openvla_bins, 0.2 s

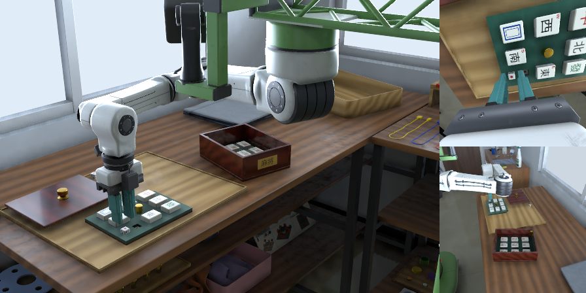R -219 154 1262, 1 93 38, 67 -29 69, 24. Base. Camera 675, -1 -93 -38

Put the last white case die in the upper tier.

115 109 153 128 121 125 65 128 128 128
